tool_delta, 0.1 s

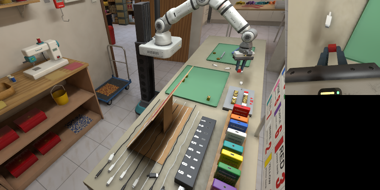R 624 565 991, 0 100 0, -99 0 13, 21. Base. Camera 642, -5 59 80, 100 9 0

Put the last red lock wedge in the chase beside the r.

R564522500500501516492 B500500500
